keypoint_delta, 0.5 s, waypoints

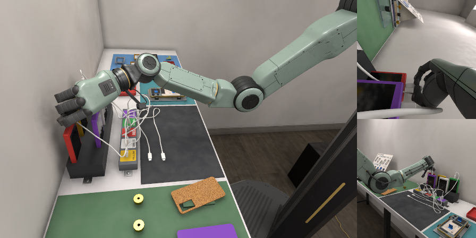R -273 340 420, -90 43 -11, -3 -31 -95, 0, tips 22 51 128, 29 62 129, 8 54 76, -14 51 68. Base. Camera 532, 5 61 79, 100 -9 0

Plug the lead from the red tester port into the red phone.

R498511502501502505501500496t501511494i498490494m500499501r500499500 B500500500
